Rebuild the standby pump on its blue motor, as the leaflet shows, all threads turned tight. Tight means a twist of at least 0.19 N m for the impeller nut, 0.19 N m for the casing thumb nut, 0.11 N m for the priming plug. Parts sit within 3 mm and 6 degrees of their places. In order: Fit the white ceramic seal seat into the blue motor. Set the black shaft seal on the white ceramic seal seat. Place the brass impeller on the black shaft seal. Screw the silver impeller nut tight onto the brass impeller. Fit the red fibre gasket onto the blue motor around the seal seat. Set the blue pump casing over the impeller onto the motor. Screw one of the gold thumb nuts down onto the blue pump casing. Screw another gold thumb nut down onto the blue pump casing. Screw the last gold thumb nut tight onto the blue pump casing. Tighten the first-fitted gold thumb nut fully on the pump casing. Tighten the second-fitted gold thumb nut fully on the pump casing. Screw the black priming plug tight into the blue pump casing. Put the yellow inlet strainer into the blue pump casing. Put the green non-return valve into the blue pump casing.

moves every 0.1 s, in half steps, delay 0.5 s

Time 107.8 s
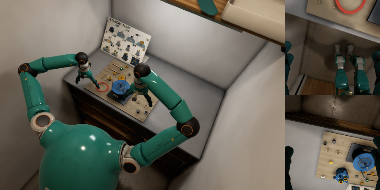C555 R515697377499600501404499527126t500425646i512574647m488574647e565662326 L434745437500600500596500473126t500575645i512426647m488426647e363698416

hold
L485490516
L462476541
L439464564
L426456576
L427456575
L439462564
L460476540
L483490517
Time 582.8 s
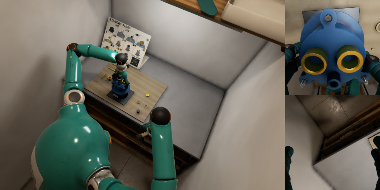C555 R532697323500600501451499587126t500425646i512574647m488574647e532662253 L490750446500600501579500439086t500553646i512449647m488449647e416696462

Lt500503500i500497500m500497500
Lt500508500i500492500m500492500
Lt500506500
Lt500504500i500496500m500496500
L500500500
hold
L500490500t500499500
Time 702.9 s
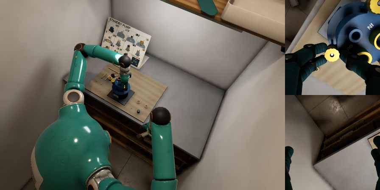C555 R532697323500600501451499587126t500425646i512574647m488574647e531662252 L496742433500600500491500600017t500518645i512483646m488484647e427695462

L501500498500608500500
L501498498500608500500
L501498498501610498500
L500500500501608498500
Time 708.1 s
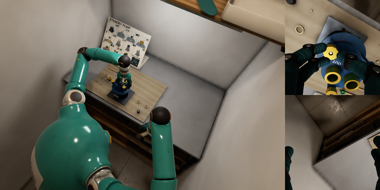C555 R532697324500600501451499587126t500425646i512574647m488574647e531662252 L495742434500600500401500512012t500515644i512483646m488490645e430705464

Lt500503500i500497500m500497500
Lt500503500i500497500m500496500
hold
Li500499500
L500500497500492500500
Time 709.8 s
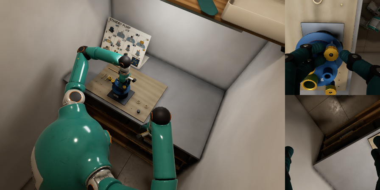C555 R532697323500600501451499587126t500425646i512574647m488574647e531662252 L496742432500600500466500406023t500520645i512479647m488482645e430701463

Lt500498500i500500499m500499500
Lt500490496i500510497m500508498
Lt500481490i500518493m500516494
L499500502500502500500t500481490i500519493m500516494
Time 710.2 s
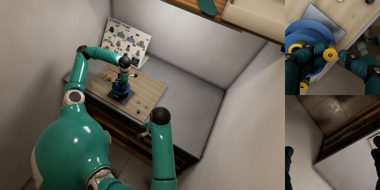C555 R532697323500600501451499587126t500425646i512574647m488574647e531662252 L496742432500600500508500400019t500517645i512482647m488480646e430701463

L499500502500506500500t500481490i500518493m500514495
L500500500500510500500
L500500500500508500500t500478489i500520493m500515495
Lt500476487i500522491m500517493
Lt500473485i500524490m500519492
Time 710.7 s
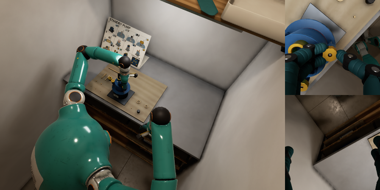C555 R532697323500600501451499587126t500425646i512574647m488574647e531662252 L496742432501600500508500400013t500514645i512484646m488483645e430701463

hold
L499500502500508500500
L499500502500540500500
L499500502500568500500
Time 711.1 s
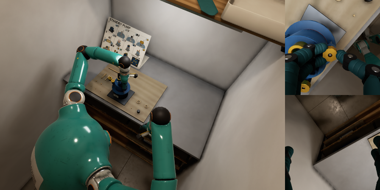C555 R532697323500600501451499587126t500425646i512574647m488574647e531662252 L496742432501600500503500400012t500514645i512484646m488484646e430701463

L499500502500554500500
L502500501
Li500527488m500516494
hold
L506500499500508500500
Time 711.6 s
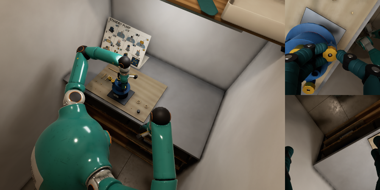C555 R532697323500600501451499587126t500425646i512574647m488574647e531662252 L496742432501600500485500401012t500514645i512484647m488484645e430701463

L504500501500538500500e504496498
L504500501500566500500
L507500498498552499500i500528487m500512494
L507500495498522499500
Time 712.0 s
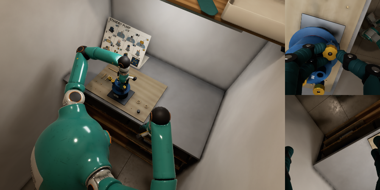C555 R532697323500600501451499587126t500425646i512574647m488574647e531662252 L495742432500600500469500405012t500514645i512482647m488486645e429702464

Lm500508496
hold
Lt500479489i500523490m500506497
Lt500493497i500508498m500502499
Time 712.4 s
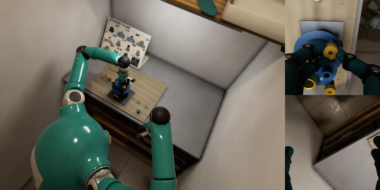C555 R532697324500600501451499587126t500425646i512574647m488574647e531662252 L495742433500600500441500420011t500514645i512481647m488490645e429702464

Lt500501500i500499500m500500499
Lt500502500i500498500m500499500
Lt500503500i500497500m500498500
Lt500504500i500497500m500497500
Lt500507500i500497499m500493500
L503500497i500500499m500492500
Lm500492501
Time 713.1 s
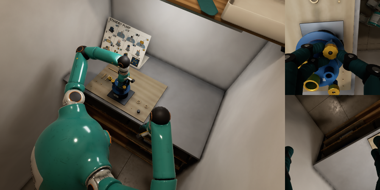C555 R532697324500600501451499587126t500425646i512574647m488574647e531662252 L495742433500600500439500421015t500516645i512479648m488488645e429702464

hold
L500498500m500498501
L499492502
L499482502
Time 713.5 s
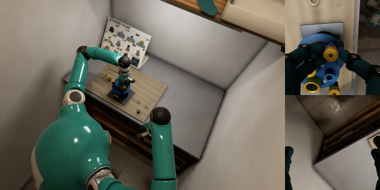C555 R532697323500600501451499587126t500425646i512574647m488574647e531662252 L496742432501600500439500421026t500522645i512476647m488481645e430702464

L500474500
L501474498m500501500
L500484500
L500494500
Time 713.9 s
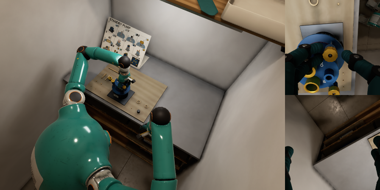C555 R532697323500600501451499587126t500425646i512574647m488574647e531662252 L496741432501600500439500421030t500523645i512477647m488477646e430702464

hold
hold
L501486524500464500500
L504474547500426500500
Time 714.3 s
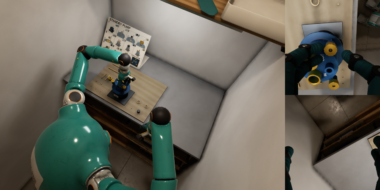C555 R532697323500600501451499587126t500425646i512574647m488574647e531662252 L496737432501600500439500421029t500523645i512477647m488477647e431700463

L504478559500406500500
L504490562500400500500
L503500564500398500500e481490498
L502508561500398500500
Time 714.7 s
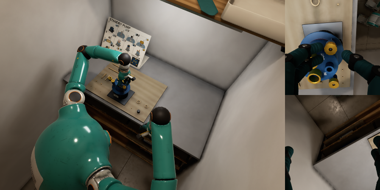C555 R532697323500600501451499587126t500425646i512574647m488574647e531662252 L496735434501600500447500415029t500524645i512477647m488477647e430700463

L504518559500400500500
L503526554500412500500
L502520535500446500500
L501508511500480500500
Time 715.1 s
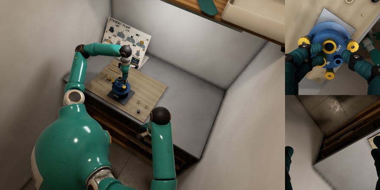C555 R532697323500600501451499587126t500425646i512574647m488574647e531662252 L496733447500600499516499401029t500524645i512477647m488477647e427698463

hold
hold
L503510500
L507520501
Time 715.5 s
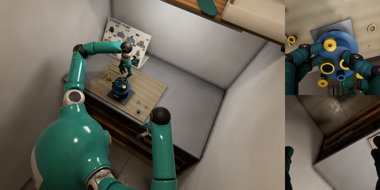C555 R532697323500600501451499587126t500425646i512574647m488574647e531662252 L497737458500600499569499428029t500524645i512477647m488477647e425699463

L506524499
L503522500
L500514500
hold
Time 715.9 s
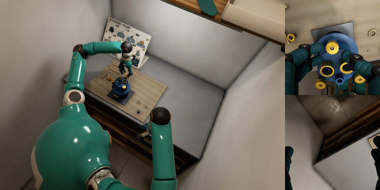C555 R532697323500600501451499587126t500425646i512574647m488574647e531662252 L497738458500600499570499429029t500524645i512477647m488477647e425699463

hold
Lt500497500i500504500m500504500
Lt500496500i500505500m500505500
Lt500496500i500505500m500505500
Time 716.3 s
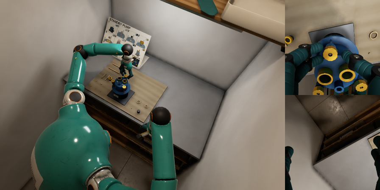C555 R532697323500600501451499587126t500425646i512574647m488574647e531662252 L498742458500600499570499429029t500524645i512477647m488477647e425700463

Lt500496500i500505500m500505500
Lt500496500i500505500m500505500
Lt500496501i500502500m500500499
Lt500499500m500502499
Lt500490496i500509497m500510497
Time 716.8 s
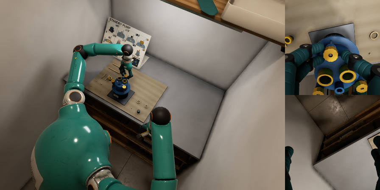C555 R532697323500600501451499587126t500425646i512574647m488574647e531662252 L498742458500600499570499429023t500521645i512480647m488481647e425700463

Lt500479489i500518492m500519493
Lt500473485i500524489m500524490
hold
Lt500474486m500523490
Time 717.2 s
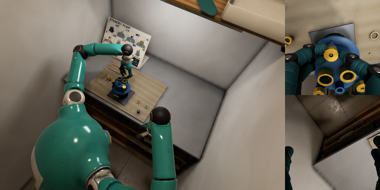C555 R532697323500600501451499587126t500425646i512574647m488574647e531662252 L498742458500600499570499429017t500517645i512483647m488483647e425700463

Lt500476488i500520492m500522491
Lt500482491i500515494m500517493
hold
Lt500482492
hold
L500498497500520500500
L500500497501558498500
L500500497501564498500t500479490i500518493m500519493
L500498500500534500500t500477488i500520492m500520492
L502498501500510500500t500474486i500523490m500521491
Lm500520491
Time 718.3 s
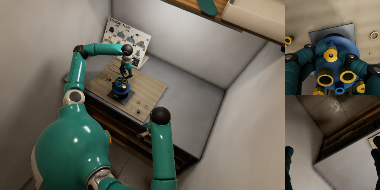C555 R532697323500600501451499587126t500425646i512574647m488574647e531662252 L498742458500600499569500428014t500516645i512485646m488484646e425700463

hold
L503498500500520500500
L503498500500556500500e496496499
L502498501500564500500
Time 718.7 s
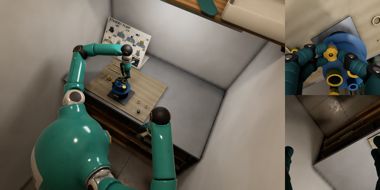C555 R532697323500600501451499587126t500425646i512574647m488574647e531662252 L497742458500600500542500409012t500515644i512485646m488486646e425701463

L503498500500536500500
hold
L503498500500502497500
hold
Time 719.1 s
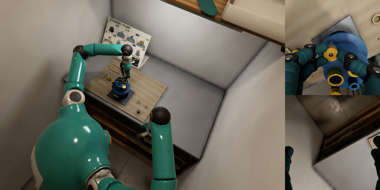C555 R532697323500600501451499587126t500425646i512574647m488574647e531662252 L497742458500600500532500405012t500515644i512485646m488486646e424700463

hold
L503498500500540500500
L503498500500572500500
L503498500500554500500
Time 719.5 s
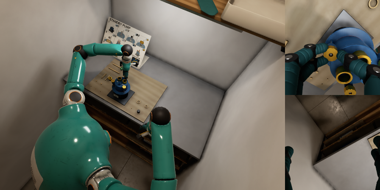C555 R532697323500600501451499587126t500425646i512574647m488574647e531662252 L497742458500600500509500400012t500515644i512485646m488487646e424700463

L503498500500522500500
hold
hold
L503498500501540498500
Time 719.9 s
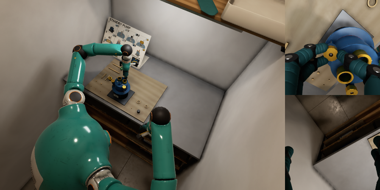C555 R532697323500600501451499587126t500425646i512574647m488574647e531662252 L497742458500600500491500400012t500515644i512485646m488487646e424701463

L503498500501572498500
L503498500500556500500
Li500523489m500518492
hold
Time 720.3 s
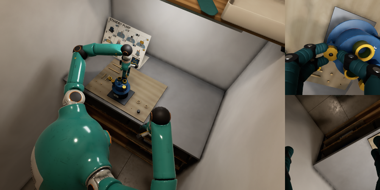C555 R532697323500600501451499587126t500425646i512574647m488574647e531662252 L497742458500600500475500403012t500515644i512485646m488487646e424701463

hold
L504498498498540499500
L504498498498572499500
L504498498501558498500
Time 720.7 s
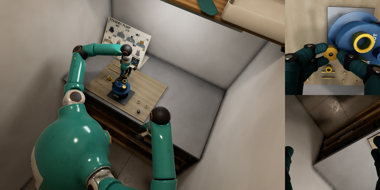C555 R532697323500600501451499587126t500425646i512574647m488574647e531662252 L497742458500600500445500416012t500515644i512484646m488488646e424701464

hold
hold
hold
L505498497498540499500i500525489m500516493e501494498
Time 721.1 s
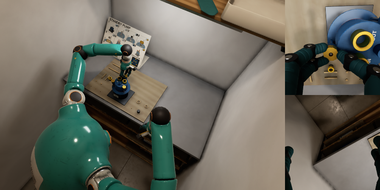C555 R532697324500600501451499587126t500425646i512574647m488574647e531662252 L497742458500600499430499428012t500515644i512484646m488488646e424702464

L504498498500574500500
L507498495500558500500
L506498492i500528487m500510495
L505498491498506499500m500507496
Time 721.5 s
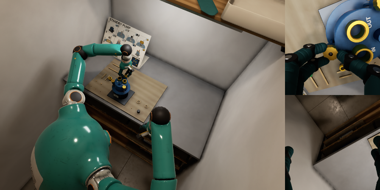C555 R532697324500600501451499587126t500425646i512574647m488574647e531662252 L496742458500600500419500441012t500515644i512484647m488488646e424702464

hold
hold
Lt500481490i500522490m500505497
Lt500493497i500508497m500502499
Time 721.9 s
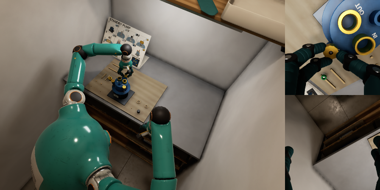C555 R532697324500600501451499587126t500425646i512574647m488574647e531662252 L496742459500600500404500471009t500514644i512482647m488493644e424702464

Lt500501500i500499500m500499500
Lt500502500i500498500m500498500
Lt500503500i500497500m500497500
Lt500504500i500497500m500495500
Lt500506501i500497500m500488501
Lt500504501i500500499m500484502
Lm500483503
L503500497m500491501
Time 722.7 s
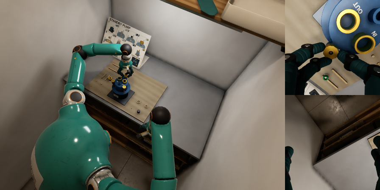C555 R532697324500600501451499587126t500425646i512574647m488574647e531662252 L496742459500600500404500472014t500517644i512479647m488492645e424702464

L500500500500492500500t500501500m500499500
L498498499500452500500m500503500
L498494499500408500500
L500496497500386500500
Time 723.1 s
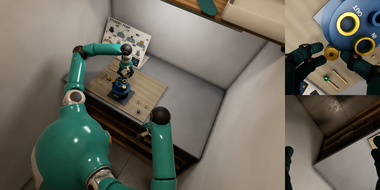C555 R532697323500600501451499587126t500425646i512574647m488574647e531662252 L497742458501600499404500473027t500522645i512478646m488478646e424702464

L501498498499382502500
L501500498499382502500m500501500
L503502500500382500500e497488497
L503504500500382500500
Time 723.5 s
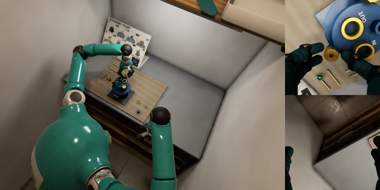C555 R532697323500600501451499587126t500425646i512574647m488574647e531662252 L497741458501600500419500442027t500522645i512478646m488477647e424701463

L500504500500388500500t500497500i500503500m500504500
L500506500500430500500t500496500i500504500m500505500
L502502501500474500500t500496500m500505500
Lt500496500i500504500m500505500
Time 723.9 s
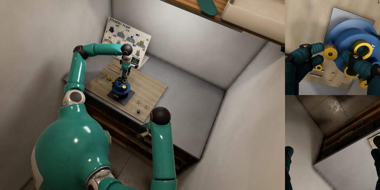C555 R532697323500600501451499587126t500425646i512574647m488574647e531662252 L497742458500600500492500400027t500522645i512478646m488478647e424700463

Lt500496500i500504500m500502500
Lt500501500i500499500
Lt500490496i500507497m500509496
Lt500480491i500516494m500517493
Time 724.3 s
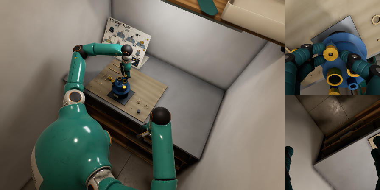C555 R532697323500600501451499587126t500425646i512574647m488574647e531662252 L497742458500600500544500410020t500519645i512481646m488482647e424700463

Lt500473485i500522490m500523489
L500498500500506500500t500474486i500521491
L500498500500510500500i500522491m500522490
hold
Lm500521491
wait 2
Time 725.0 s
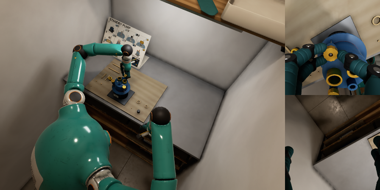C555 R532697323500600501451499587126t500425646i512574647m488574647e531662252 L497742458500600500543500410014t500515644i512483646m488485646e424700463

L501498498501540498500
L500498500501572498500
L501498498498554499500
hold
L503498500500504500500
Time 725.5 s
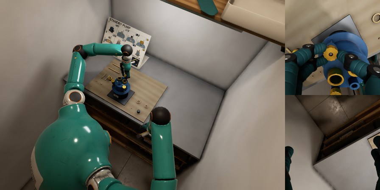C555 R532697323500600501451499587126t500425646i512574647m488574647e531662252 L497742458500600500540500408013t500515644i512483646m488486646e424700463

hold
L503498500500508500500i500523490m500518492
L503498500500540500500
L503498500500568500500
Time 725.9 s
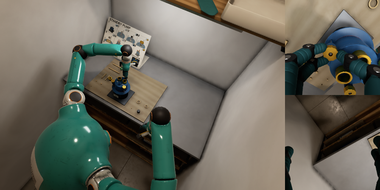C555 R532697323500600501451499587126t500425646i512574647m488574647e531662252 L497742458500600500507500400012t500514644i512483646m488487646e424700463

L503498500500554500500
hold
Li500525488m500512494
hold
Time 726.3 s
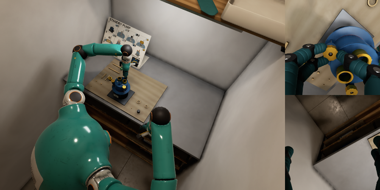C555 R532697323500600501451499587126t500425646i512574647m488574647e531662252 L497742458500600500501500400012t500514644i512483646m488488646e424701463

Lt500481491i500520492m500508496
Lt500494498i500507498m500503499
Lt500501500i500499500m500499500
Lt500502500i500498500m500498500
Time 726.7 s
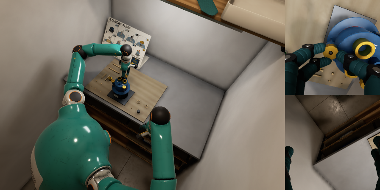C555 R531697324500600501451499587126t500425646i512574647m488574647e531662252 L496742458500600500472500404010t500514644i512482646m488492645e424701463

Lt500503500i500497500m500497500
Lt500504500i500497500m500496500
Lt500506500i500496500m500490500
Lt500505501i500499500m500488501
Lm500488501
hold
Lt500502501m500499500
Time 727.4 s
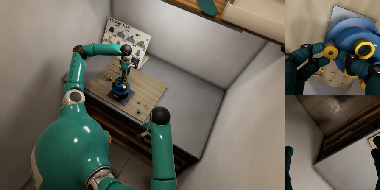C555 R532697323500600501451499587126t500425646i512574647m488574647e531662252 L496742458500600500472500404017t500517644i512479646m488488645e424701463

L498492499m500502500
L500482500t500502501
L500474500
L500474500
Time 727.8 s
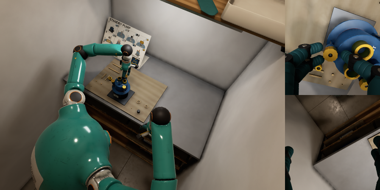C555 R532697323500600501451499587126t500425646i512574647m488574647e531662252 L497742458500600500472500404028t500522645i512477646m488476646e424701463

L500484500
L500494500
hold
hold
